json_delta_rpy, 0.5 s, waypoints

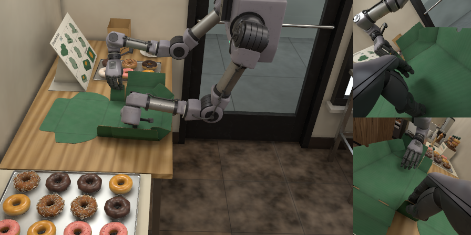R 545 -178 922, -16 1 -99, 5 100 0, 0, tips 15 38 124, 21 49 125, 5 50 124, -11 50 122, -29 49 110. L 462 55 870, 3 -30 -96, -11 95 -30, 77, tips 16 -1 124, 25 -93 126, 5 -93 126, -15 -94 122, -38 -92 108. Base. Camera 343 1507 1922, -4 -82 -57, -100 1 5

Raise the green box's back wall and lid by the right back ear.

{"right": {"position": {"x": -21.2, "y": 3.4, "z": 3.4}, "rotation": {"roll": -1.1, "pitch": -16.7, "yaw": 0.3}, "grip": 0.01, "thumb": {"thumb_x": 3.1, "thumb_y": 20.8, "thumb_z": -9.0}, "index": {"index_x": -0.9, "index_y": -11.6, "index_z": -5.6}, "middle": {"middle_x": 0.0, "middle_y": -4.6, "middle_z": -2.6}, "ring": {"ring_x": 0.0, "ring_y": -3.9, "ring_z": -1.6}, "little": {"little_x": 0.0, "little_y": -2.0, "little_z": -1.0}}, "left": {"position": {"x": -1.9, "y": -1.1, "z": -9.7}, "rotation": {"roll": -1.8, "pitch": -0.5, "yaw": -0.8}, "grip": 0.89, "thumb": {"thumb_x": -7.5, "thumb_y": 7.3, "thumb_z": -1.4}, "index": {"index_x": -0.1, "index_y": 0.1, "index_z": 0.0}, "middle": {"middle_x": 0.0, "middle_y": -0.3, "middle_z": 0.0}, "ring": {"ring_x": -0.3, "ring_y": -0.6, "ring_z": 0.0}, "little": {"little_x": -0.4, "little_y": 0.1, "little_z": 0.1}}, "base": {"forward": 0.5, "left": 0.1, "turn_left": 0.0}}
